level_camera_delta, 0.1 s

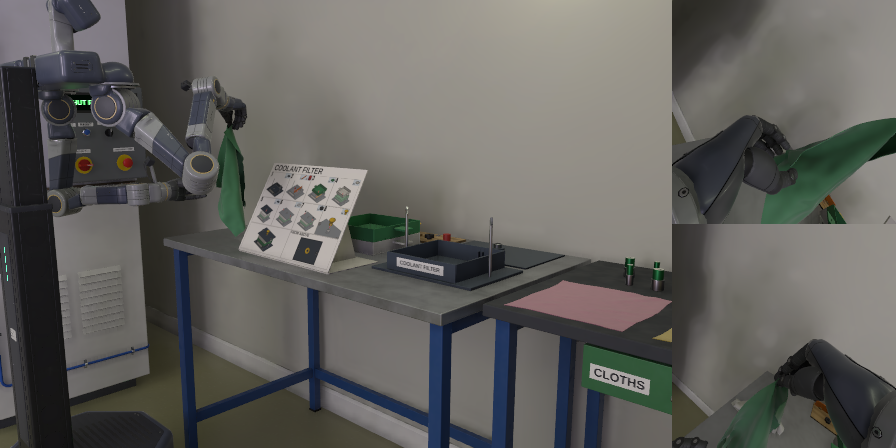R -350 23 2058, -5 81 58, 45 -50 74, 0, tips 14 51 123, 22 55 127, 3 52 128, -13 47 122, -28 49 109. L -437 218 2069, 99 0 15, 15 1 -99, 29, tips 15 -25 125, 21 -69 125, 4 -69 125, -12 -70 122, -28 -71 109. Base. Camera 1270, 0 17 99, 100 1 0

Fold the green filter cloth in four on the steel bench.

R500500500500500500500t508540473i497472486m503483490r500500500l500500500 L500500500500500500501t500500500i500499500m500499500l500500500 B500500500
